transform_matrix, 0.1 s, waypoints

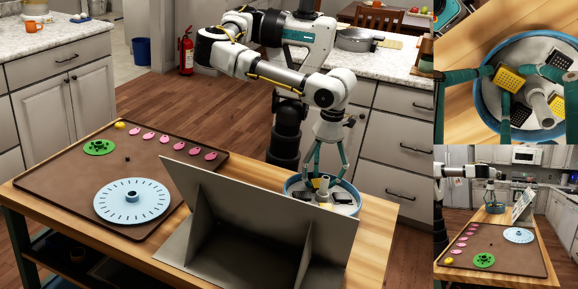R 441 201 71, 0 0 -100, 91 42 0, 46, tips 0 -28 199, 26 15 199, -26 15 199. Base. Camera 1444 299 728, -80 -33 -50, -41 91 5
matrix: -0.418 0.908 -0.002 0.441 0.908 0.418 0.003 0.201 0.004 0.000 -1.000 0.071; gripper: 0.046; thumb: 0.000 -0.028 0.199; index: 0.026 0.015 0.199; middle: -0.026 0.015 0.199
base: 0.000 0.000 0.000

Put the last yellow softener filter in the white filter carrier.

matrix: -0.411 0.912 0.000 0.442 0.912 0.411 0.002 0.201 0.002 0.001 -1.000 0.084; gripper: 0.048; thumb: 0.000 -0.032 0.199; index: 0.025 0.015 0.199
